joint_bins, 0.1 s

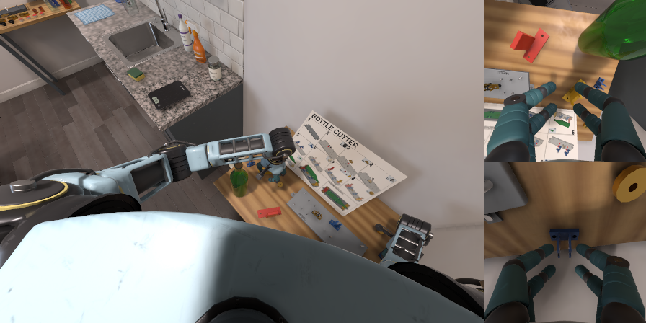R joints -5 16 36 67 -15 -78 14, 193 -599 47, -39 -36 -85, 68 -73 0, 31, tips 19 -24 131, 19 23 131, -19 24 131, -19 -23 131. L joints 41 7 -71 88 -140 96 130, 383 -40 199, 1 1 -100, 51 86 1, 26, tips 18 21 131, 19 -21 131, -19 -21 131, -19 20 131. Torso joints 944. Base. Camera 114 11 804, 44 10 -89, 22 -98 0

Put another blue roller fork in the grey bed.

128 128 128 127 128 128 128 72 128 128 128 128 128 128 128 128 128 128 128 128 128 128 128 128 128 128 128 58 128 128 128 128 128 128 128 128 128 128 128 128 128 128 128 128
